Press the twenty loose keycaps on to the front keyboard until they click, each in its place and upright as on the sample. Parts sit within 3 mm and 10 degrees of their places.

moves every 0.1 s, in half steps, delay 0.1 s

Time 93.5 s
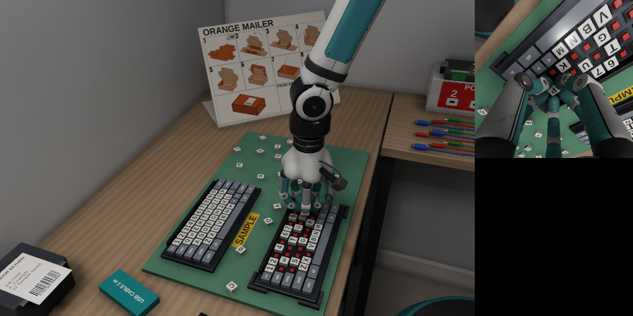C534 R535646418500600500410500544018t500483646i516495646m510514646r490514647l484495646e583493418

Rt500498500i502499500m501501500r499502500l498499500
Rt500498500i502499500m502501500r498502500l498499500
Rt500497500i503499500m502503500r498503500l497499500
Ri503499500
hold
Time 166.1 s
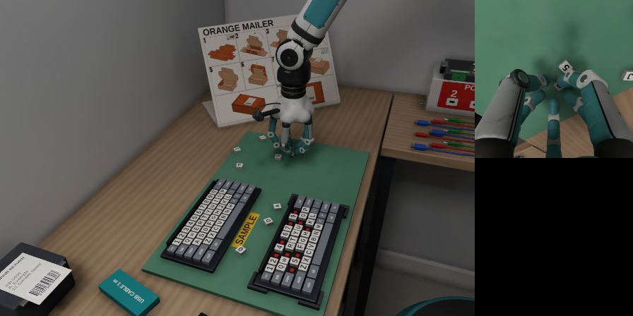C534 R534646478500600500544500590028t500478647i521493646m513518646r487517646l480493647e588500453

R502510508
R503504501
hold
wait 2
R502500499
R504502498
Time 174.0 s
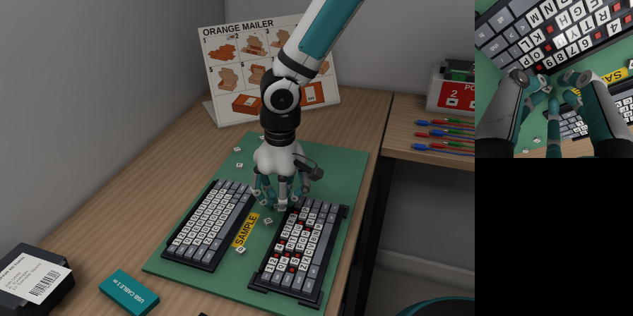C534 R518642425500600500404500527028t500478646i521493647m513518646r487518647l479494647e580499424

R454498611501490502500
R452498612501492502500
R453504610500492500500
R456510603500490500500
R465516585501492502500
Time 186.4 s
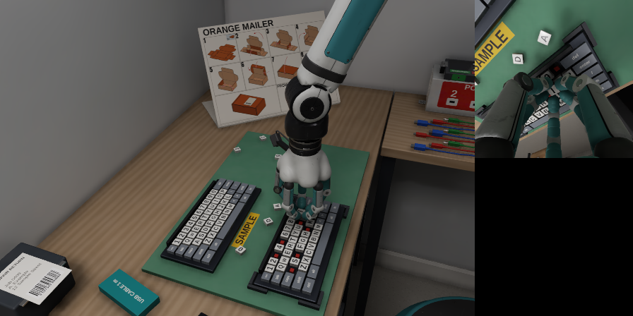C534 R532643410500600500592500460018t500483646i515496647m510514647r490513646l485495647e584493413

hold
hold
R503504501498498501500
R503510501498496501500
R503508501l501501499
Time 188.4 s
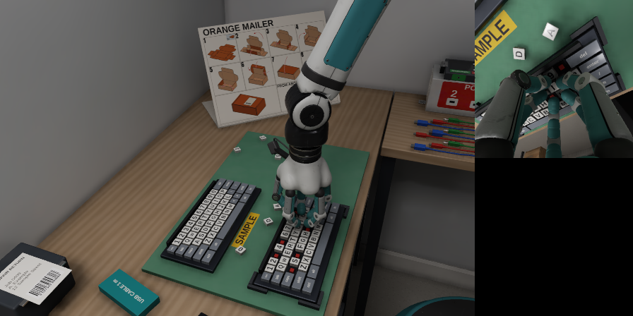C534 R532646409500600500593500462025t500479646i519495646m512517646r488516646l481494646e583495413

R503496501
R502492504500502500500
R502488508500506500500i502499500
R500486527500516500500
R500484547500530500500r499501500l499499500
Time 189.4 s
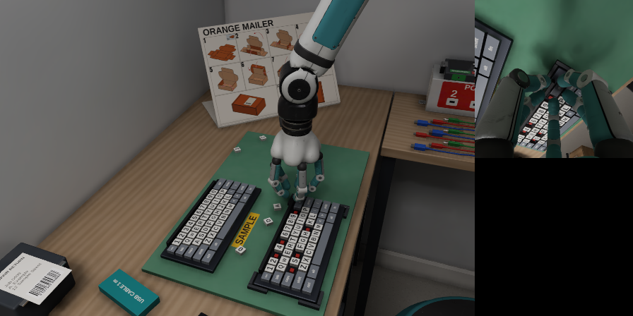C534 R529642433500600499561499420028t500478646i521493646m512517646r487518646l479493646e584493429

R492498607503568501500
R493500605501570502500
R492500603500568500500
R493506600500564500500
R493514591502558499500
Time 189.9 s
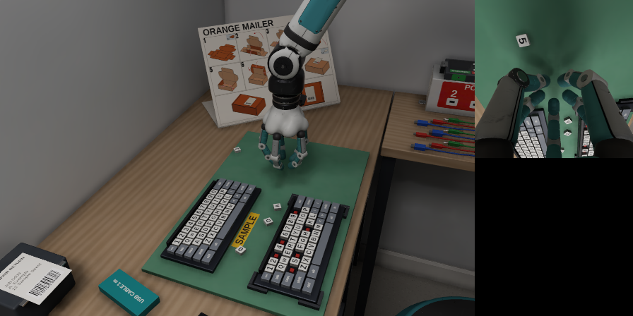C534 R527643464500600499495499400028t500478646i521493646m512517646r487518646l479493646e585499445

R495518570502546499500
R500518547503532501500
R501514524501516502500
R502510508
hold
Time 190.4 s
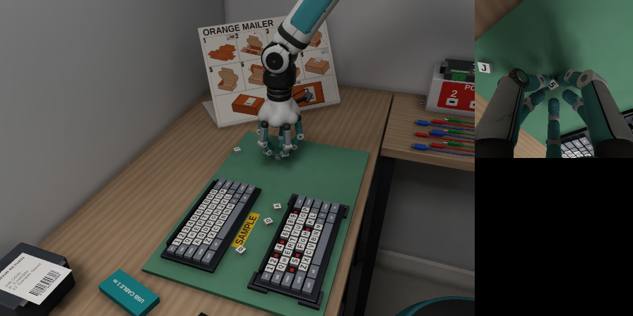C534 R526647475500600499469500405028t500478646i521493646m512517646r487518646l479493646e585505451

hold
hold
R503512501i499500500m499499500r501499500l501501500
R500522500t500504500i496501500m497496500r503497500l504502500
R502516499
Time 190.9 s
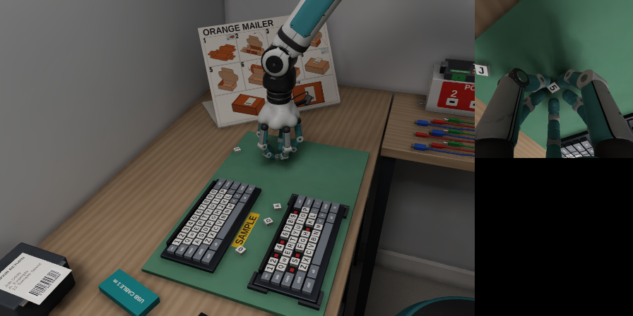C534 R525650475500600500470500405024t500480646i519494646m512515647r489516646l481494646e584508451

Rt500504500i496501500m497496500r503496500l505501500
R503502501t500504500i496502500r502496500l504501500
Rt500501500i499501499m499498499r500499499l501500499
Ri499501499m498498499r501499499l501501499
Ri499500500m498497499l501501500
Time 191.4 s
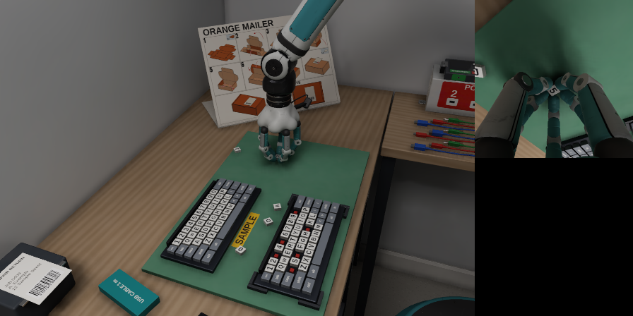C534 R525650475500600499470499405018t500483646i516495646m510514647r490513646l484495646e584508451

Rt500501500i499500500
Rl501500500
hold
R504500503
R504492503
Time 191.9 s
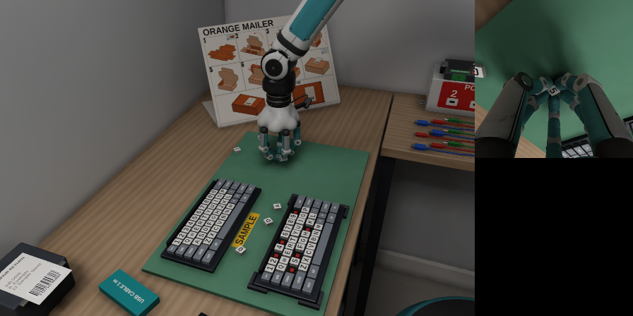C534 R525650475500600499470499405017t500483646i515495646m510513647r491513646l485495646e584508451

R504480503
R502464499500502500500
R502458495500506500500m499499499r500499500
R502466486500516500500
R503478476500530500500
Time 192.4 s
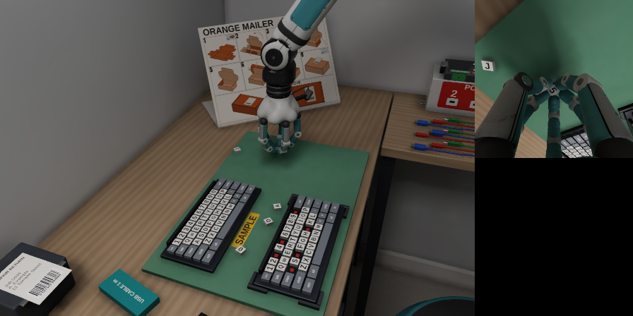C534 R525643473500600500461500408017t500483647i515495646m509513646r491513646l485495646e586502450

R500488462500544500500
R499496451500556500500
R499498446500564500500
R499498445500568500500
R499498445500568500500m500499500
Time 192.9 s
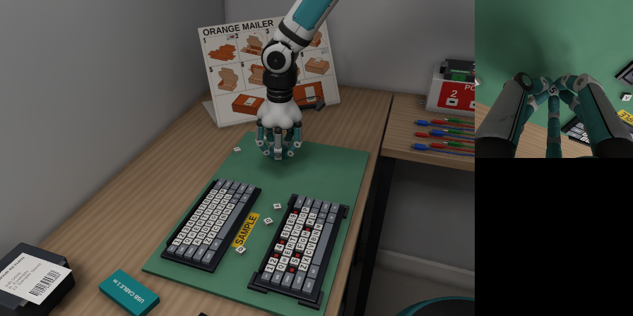C534 R524642459500600500418500442017t500483647i515495646m509513646r491513646l485495646e584498442

R499498445500568500500l501501499
R500498444500568500500
R499498442500568500500
R499498445498568501500
R499498445498568501500
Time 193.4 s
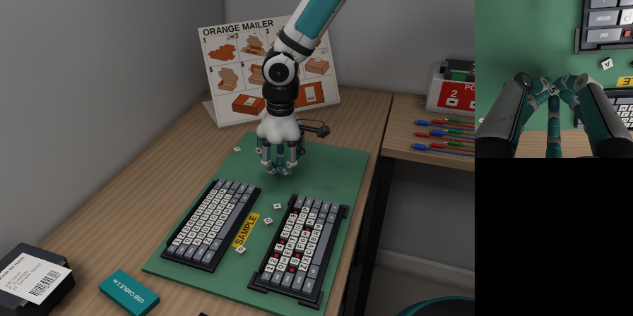C534 R523642444500600500400500502017t500483647i515495646m510513647r491513646l485496646e583497434

R500498444500568500500
R500498444500568500500
R499498445500568500500l500499500
R499498445500566500500
R500498444498566501500
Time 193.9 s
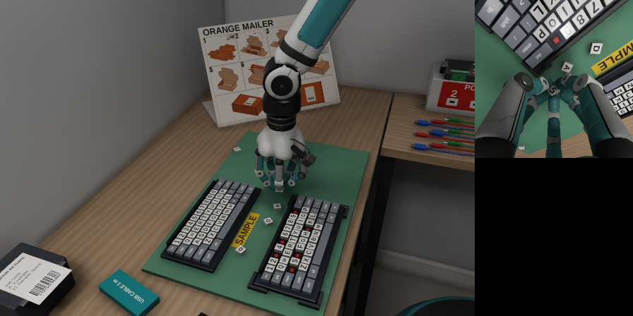C534 R523642430500600501417500555017t500483647i515495646m510513647r491513646l485495646e582496425

R500498444498568501500m499498499l501500500
R499498445500568500500
R498498443500568500500
R499498445500568500500
R499498445500568500500
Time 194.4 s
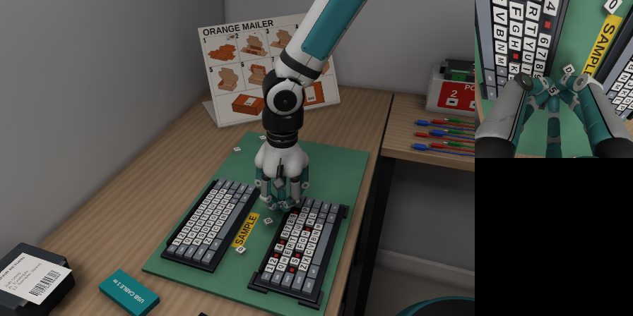C534 R522642413500600500472500596017t500483647i515495646m510513647r491513646l485495646e582497416

R500498444500568500500
R500498444498568501500
R499500446498564501500
R499502454500558500500m499499500
R500502464500544500500
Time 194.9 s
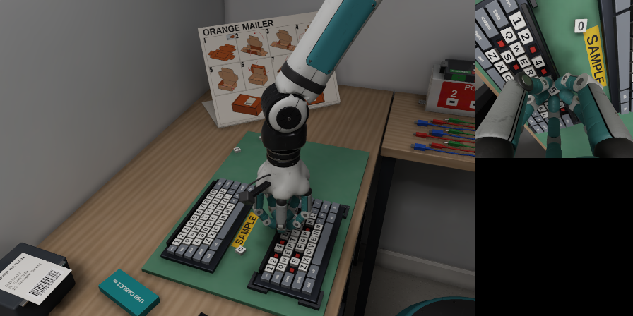C534 R521643400500600500525500597017t500483647i515495646m510513647r491513646l485495646e581498408

R502504477500530500500
R503504487500516500500m499499499
R503502496
hold
hold
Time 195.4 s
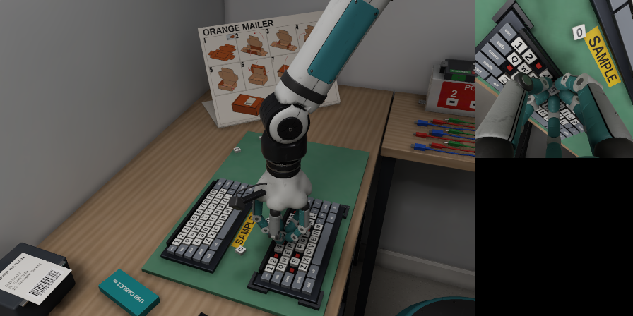C534 R521644396501600500538500592017t500483647i515495646m509513647r491513646l485495646e581499406

R503500501501498502500
R503504501501494502500
R503506501
hold
R503500501
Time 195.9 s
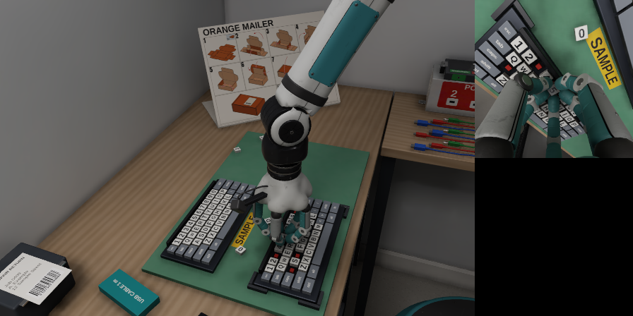C534 R521645396500600500536500593017t500483647i515495646m509513647r491513646l485495646e581500406

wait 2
Rm500499500
Rm500499500
R503498501t500499500i501500500m500501500r500501500l499500500
Rr499501500
Rt500499500i502499500m501501500l499499500
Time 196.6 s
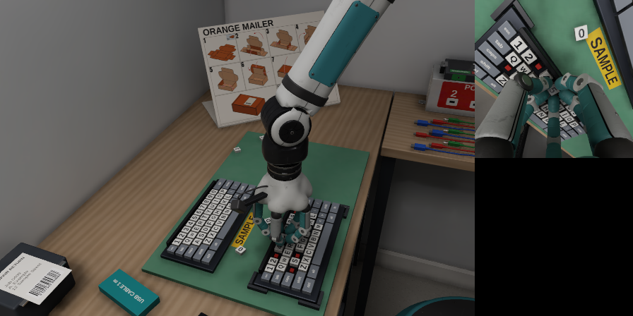C534 R521645396500600500536500593018t500482647i516495646m510513646r491513646l484495646e581500406

Rt500499500m501502500r499502500l498499500
Rt500497500i503499500m503504500r498503500l497499500
Rt500496500i503499500m503504500r498503500l496499500
Rt500497500
hold
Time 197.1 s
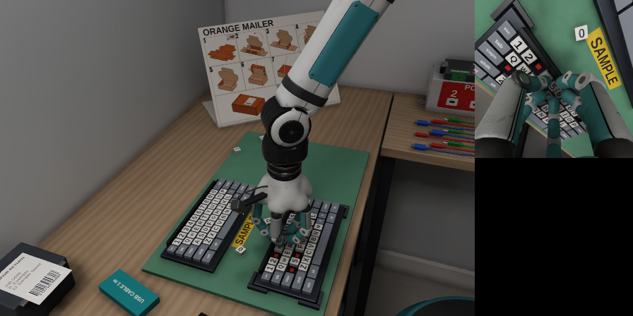C534 R521645396500600500536500593026t500478647i519494646m512517646r488517646l480493646e581500406

hold
R502494504
R503490510500502500500
R502486530500506500500m500501500
R500484556500512500500i501500500r499501500
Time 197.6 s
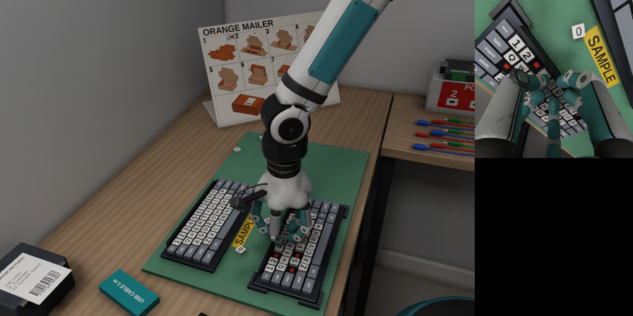C534 R521644399500600500538500593027t500478647i520494646m513517646r488517646l480493646e581499407

R499486586500518500500i501500501r499501501l499500500
R499492608500522500500
R499496620500524500500
R498496623500526500500
R497496625500526500500
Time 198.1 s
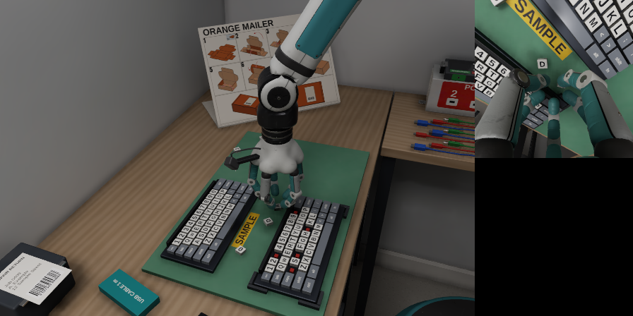C534 R519642431500600500558500581029t500478647i521493647m513518646r487518647l479493646e581498424

R499498624500526500500
R499500624500526500500
R499498624503526501500
R499496624503526501500
R498498623500526500500
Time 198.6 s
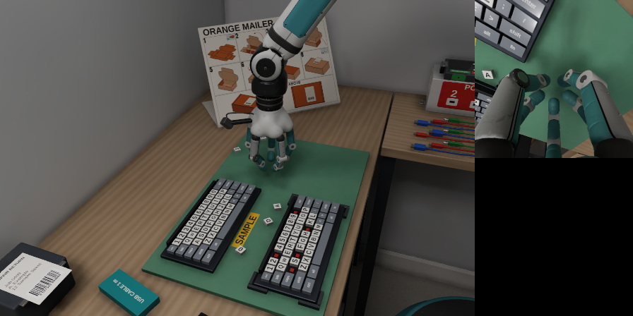C534 R518642465500600500576500565029t500478647i521494647m513518646r487518647l479493646e583502442

R497500625500526500500
R499502624503526501500
R499506615503524501500
R498512605500522500500
R499518581500518500500
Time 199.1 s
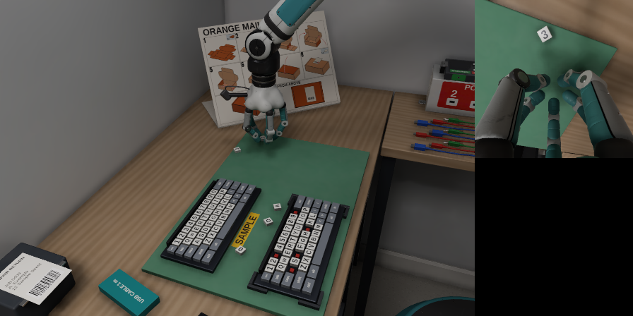C534 R517644496501600499589500546029t500478647i521494647m513518646r487518647l479493646e585514458

R501520555501512502500
R501514529
R501508511
R502504499
hold
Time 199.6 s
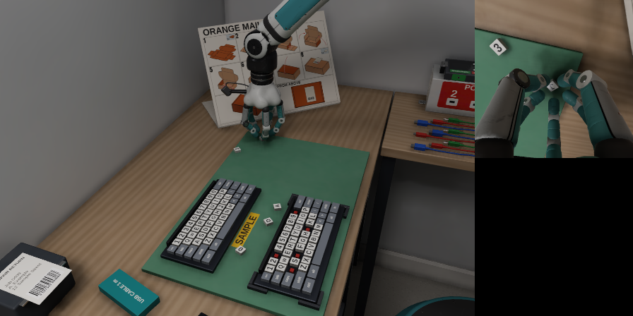C534 R517648501500600500590500543029t500478647i521494647m513518646r487518647l479493646e586521462

R502498499
hold
R503500501500502500500t500502500i498500500m500499500r501498500l501500500
R504510498500504500500t500505500i495501500m498496500r503495500l504501500
R504520498500504500500t500505500i495502500r503495500
R502514499t500505500i495502499m497496500r503496499l505502500
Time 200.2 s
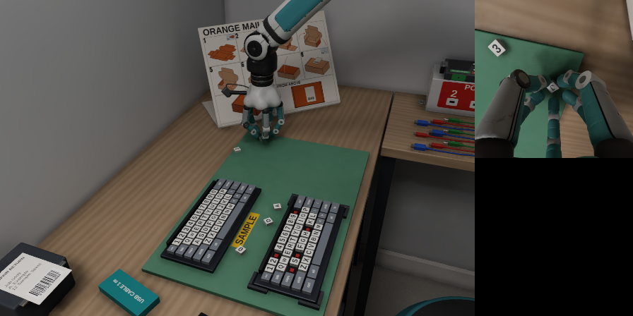C534 R517650501500600500591500541021t500482647i517494647m511515646r489514647l481494647e586523462

Rt500501500i498501499m499499500l501501500
R504502498t500501499i498501499m499499499r502498499l502501499
Rt500501499i498501499r502498499
hold
hold
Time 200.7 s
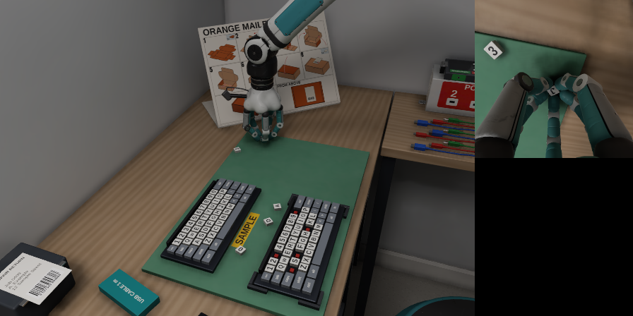C534 R517650501500600500591500541017t500484646i515496646m510514646r491513646l484495646e586523462

Ri499500500
hold
hold
R503500501
R503490501
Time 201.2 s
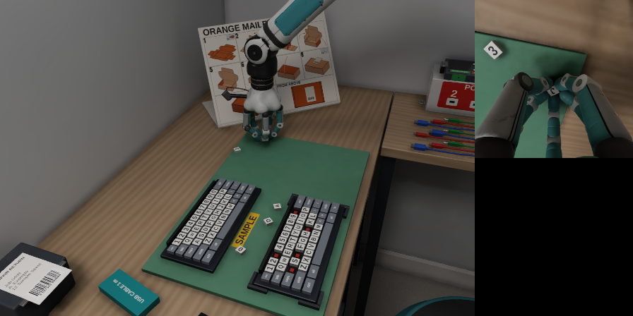C534 R517650501500600500591500541017t500484646i514496646m510514646r491513647l484495646e586523462

R504480500r501498500
R504466498
R503458492500494500500i498500499
R507464474500482500500
R511478456500470500500
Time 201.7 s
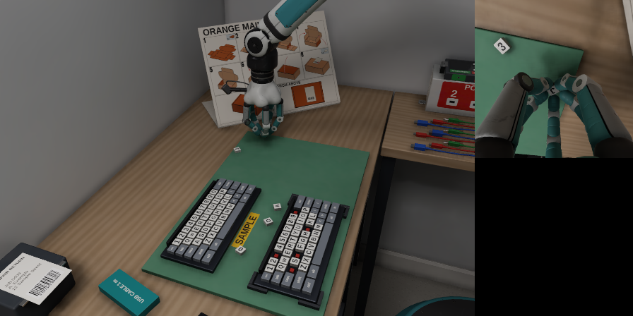C534 R517643498500600500589500546017t500484646i514496646m510514646r491513647l484495646e586515460

R514490432500454500500
R516496413500440500500t500501500
R520498402500432500500
R520496400500430500500r501498499
R522498399498430501500
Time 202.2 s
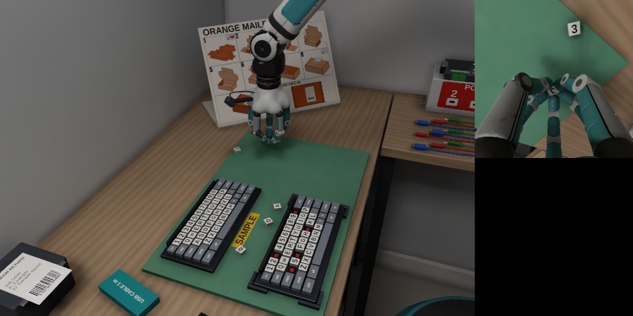C534 R521642475500600501551499586017t500484647i514496646m510514646r491513647l484495646e585503449

R520498400497430499500
R520498400499430498500
R520498400500430500500
R520498400498430501500
R521498401498430501500
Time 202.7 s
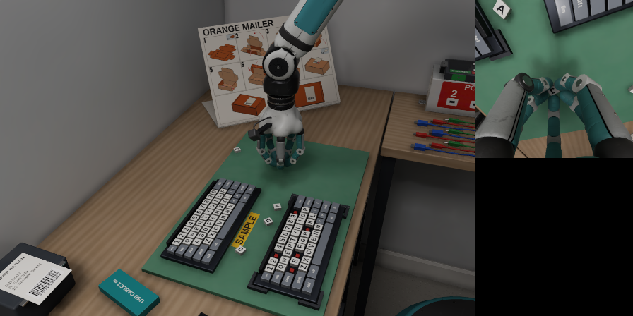C534 R526642450500600501494499600017t500484647i514496646m510514646r491513647l484495646e584496435

R521498401499430498500
R520498400499430498500
R520498400498430501500
R521498401498430501500
R520500407500434500500
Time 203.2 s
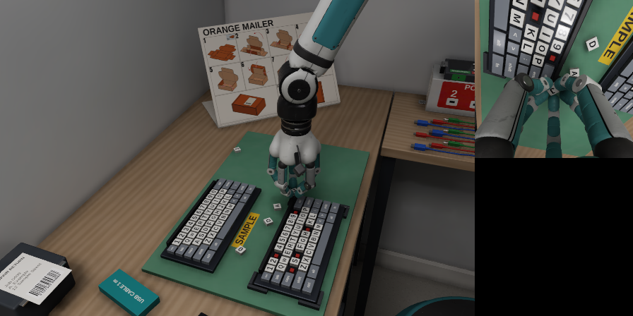C534 R531642420500600501429499571017t500484647i514496646m510514646r491513647l484495646e584492419

R517504415499440498500
R514504435497454499500
R511504456498468501500
R507502478498484501500
R504502494500494500500
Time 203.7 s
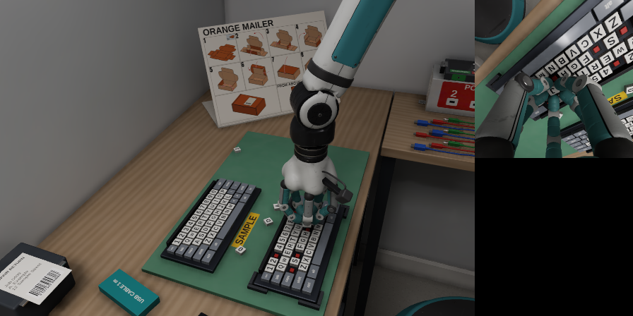C534 R534643404500600500408500539017t500484647i514496646m510514646r491513647l484495646e584492410

R502500499
hold
hold
hold
R503502501500492500500
